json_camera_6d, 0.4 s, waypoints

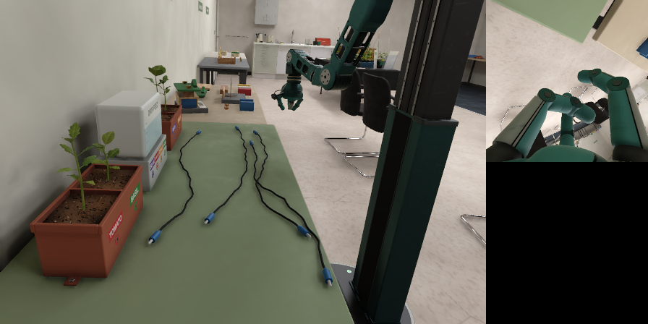R 206 -236 1537, -3 58 82, 4 -81 58, 39, tips 0 30 107, 24 14 152, -24 14 152. Base. Camera 434, 5 -93 -37
{"arm": {"position": [0.206, -0.236, 1.537], "rotation": [-0.999, -0.053, -0.002, 0.043, -0.815, 0.578], "gripper": 0.039, "thumb": [0.000, 0.030, 0.107], "index": [0.024, 0.014, 0.152], "middle": [-0.024, 0.014, 0.152]}, "base": [0.000, 0.000, 0.000]}

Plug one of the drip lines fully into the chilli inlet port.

{"arm": {"position": [0.206, -0.236, 1.536], "rotation": [-0.999, -0.052, -0.001, 0.042, -0.815, 0.578], "gripper": 0.039, "thumb": [0.000, 0.029, 0.106], "index": [0.024, 0.014, 0.153], "middle": [-0.024, 0.014, 0.153]}, "base": [0.112, 0.008, 0.145]}
